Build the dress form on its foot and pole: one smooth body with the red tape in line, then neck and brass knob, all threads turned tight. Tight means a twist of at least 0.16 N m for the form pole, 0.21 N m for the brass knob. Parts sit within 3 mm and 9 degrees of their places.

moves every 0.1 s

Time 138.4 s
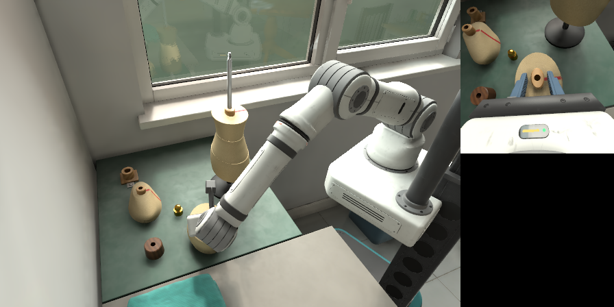C538 R482663382485569571598500521041e552565381

hold
R500499500500500500460
hold
hold
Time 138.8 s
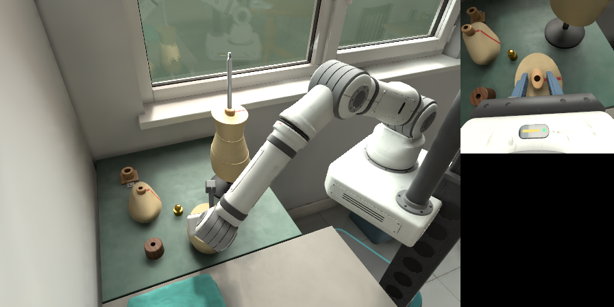C538 R482663382485569571598500521038e552565382

hold
hold
hold
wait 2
R500489500
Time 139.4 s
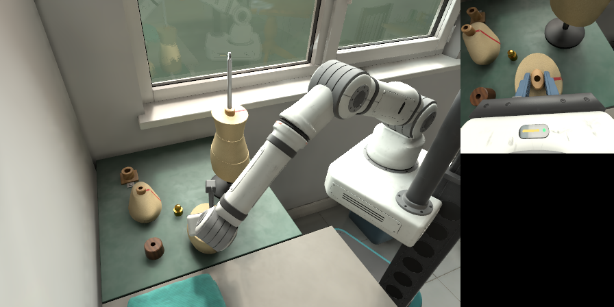C538 R482663383485569571598500521028e552565382

R500478501500499500500
R500466504
R499459506500499500500
R499452508500499500500
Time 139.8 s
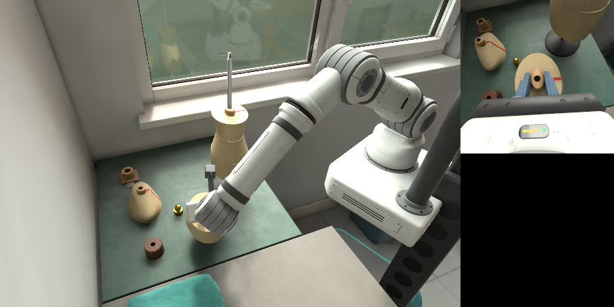C538 R482652384484569570598500522028e555557385

R500448511501499500500
R500445513501498500500
R499445515500498500500
R499446516500498500500
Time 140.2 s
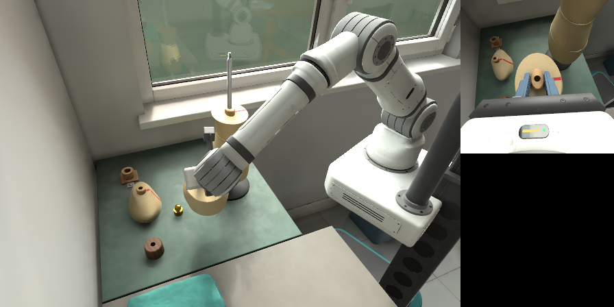C538 R481627389482569570597500525028e562543391

R499446516
R499446516501499500500
R499446516500498500500
R500446516500498500500
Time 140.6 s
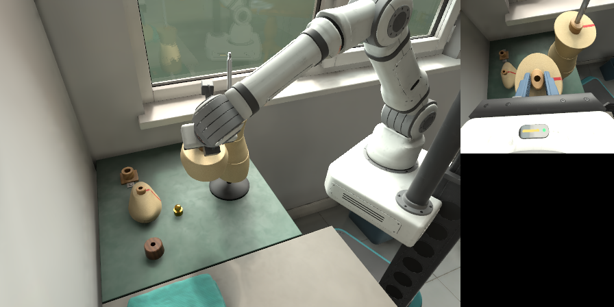C538 R481607395481569570596499527028e569533399

R501446516500498500500
R500447517
R500446518501498501500
R500446517
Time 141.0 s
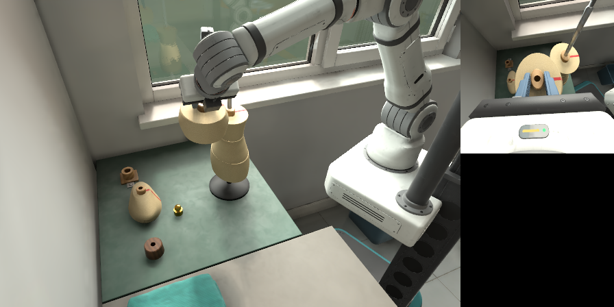C538 R481581403479569569595500530028e576526405

R501447517500498500500
R501448518
R502448519501499500500
R505450521501499501500
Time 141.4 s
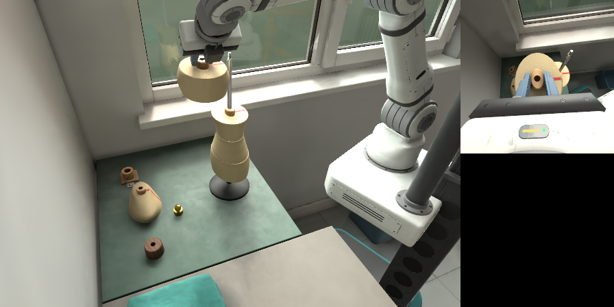C538 R482561410477570568595499532028e580523410

R509454525
R516463530
R521473532
R523486531
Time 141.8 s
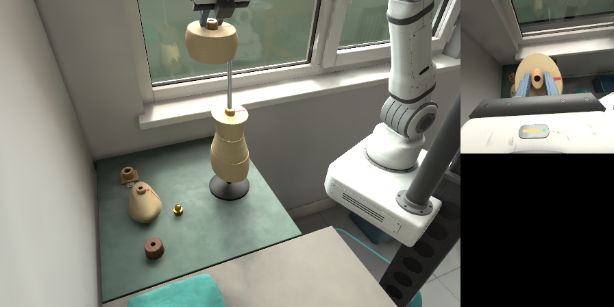C538 R488543423476569568594500533028e588517416

R523496528
R519504521
R514506514500501500500
R507506507
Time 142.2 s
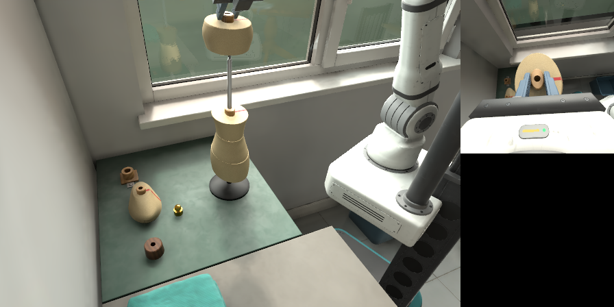C538 R496543433476569569595500532028e598513422

R503504502
hold
hold
R500499500
hold
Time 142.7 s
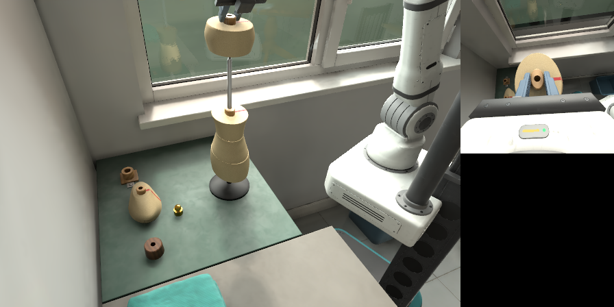C538 R497544433477569569595500532028e599512422

R500501500
R500507501500500499500
R500513501
R500519501
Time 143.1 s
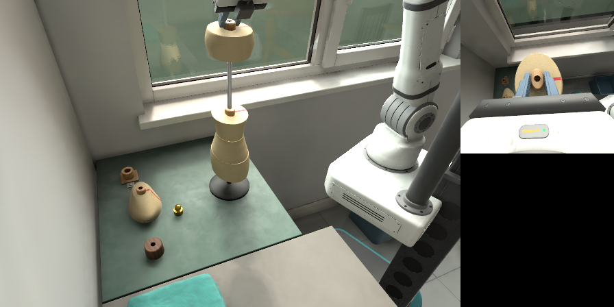C538 R497548434477569569595499532028e598512422

R501524500
R501530500
R500535499
R500540499
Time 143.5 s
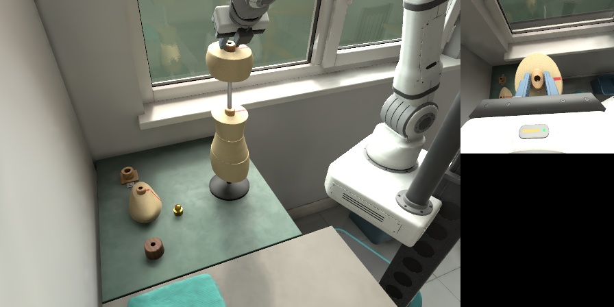C538 R497562434477569569595499532028e599512422

R501543500
R501543500
R500541500
R500537500
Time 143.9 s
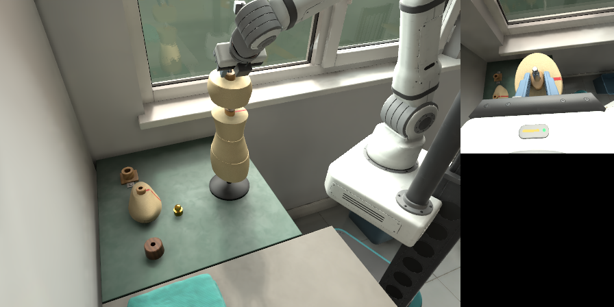C538 R497578434477569569595499532028e596513421

R500531500
R501522500
R501515500
R500509500
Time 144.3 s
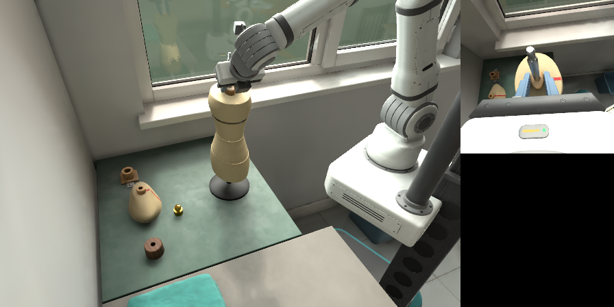C538 R497590434477569569595499532028e593514421

R500505500
R500502500
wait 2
R500502500499500500516
hold
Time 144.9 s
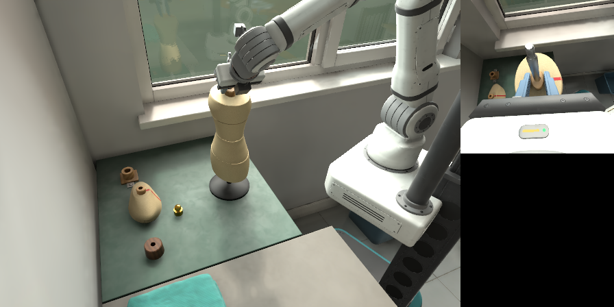C538 R497590434477569569595500532028e593515420

hold
hold
R500500500500500500500
hold
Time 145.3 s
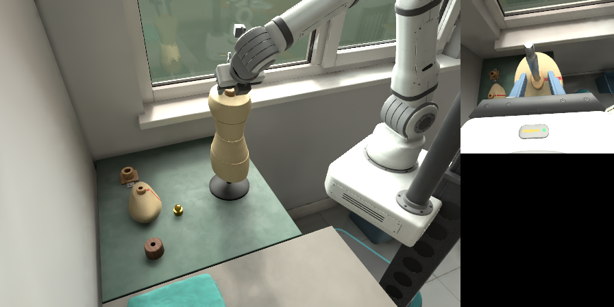C538 R497591434477569568595500532044e592515420

R501496496
R503490490
R502485482
R498484475500499500500
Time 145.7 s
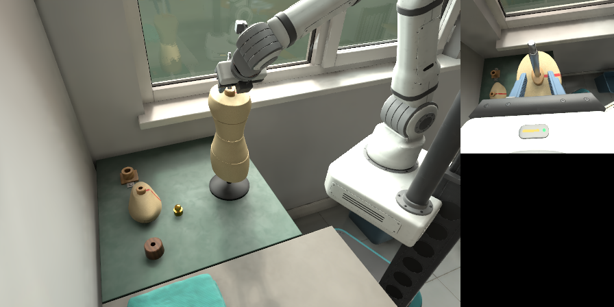C538 R498587430477569568595500532044e593514419

R489488471500498500509
R480493468500497500500
R471501467500497500500
R464511469501496500500
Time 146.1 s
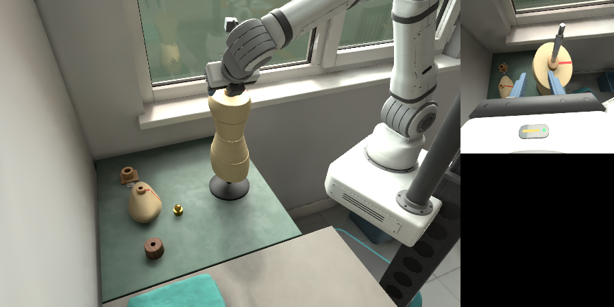C538 R492583418475569568594500535044e587518413

R460522474500496500500
R460530479500496500500
R462536484500495500500
R464541488500495500500
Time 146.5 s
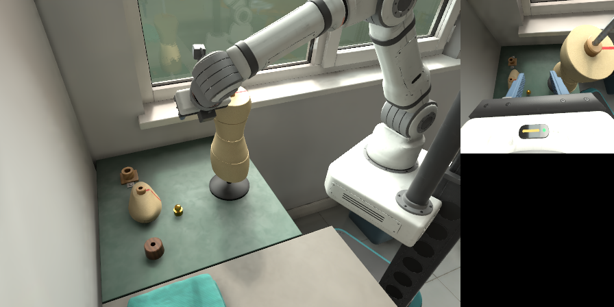C538 R473596407471569566591499541053e571529406

R466544491500495500500
R467547493500495501500
R468547494499496501500
R469547494499496500500
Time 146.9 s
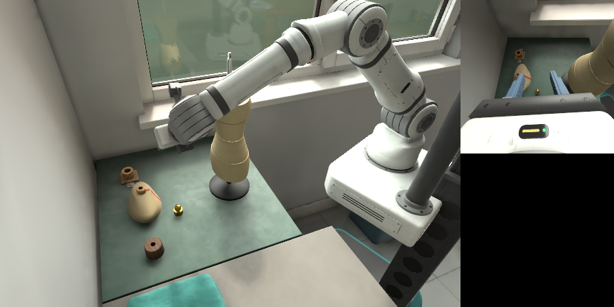C538 R459615403467569564589499546053e558542401

R469547495500495500500
R469548496500495500500
R470546497499495500500
R471545498499495501500
